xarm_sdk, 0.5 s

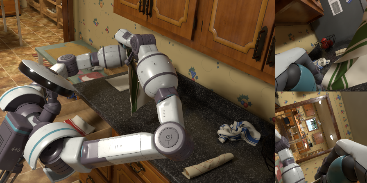R 574 21 1408, 56 56 -62, -28 83 49, 0, tips 14 55 152, 30 59 154, 6 68 156. L 879 88 1069, -3 -42 -91, -29 87 -40, 0, tips 19 -51 153, 30 -62 155, 6 -60 153. Base. Camera -305 -1171 1957, 55 68 -47, 79 -60 6
right.set_servo_cartesian([573.9, 21.4, 1407.6, 141.6, 38.0, 172.8])
right.set_gripper_position(0)
right.move_thumb(14.2, 54.5, 152.1)
right.move_index(30.0, 58.7, 153.6)
right.move_middle(5.6, 68.2, 156.2)
left.set_servo_cartesian([879.2, 88.3, 1069.2, -156.3, -8.2, -165.4])
left.set_gripper_position(0)
left.move_thumb(18.7, -51.2, 152.6)
left.move_index(29.7, -62.0, 154.7)
left.move_middle(6.3, -59.7, 152.7)
base.move(0.0, 0.0, 0.0)

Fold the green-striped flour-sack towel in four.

right.set_servo_cartesian([562.4, 29.3, 1374.4, 142.5, 40.9, 170.1])
right.move_thumb(25.7, 86.5, 137.4)
right.move_index(28.2, 38.9, 143.6)
right.move_middle(6.5, 53.4, 148.8)
left.set_servo_cartesian([920.3, 105.5, 1099.1, -151.9, 3.1, -162.3])
left.move_thumb(25.2, -83.1, 138.0)
left.move_index(28.7, -38.6, 143.6)
left.move_middle(7.0, -52.0, 148.2)
base.move(0.1, -0.1, 0.0)
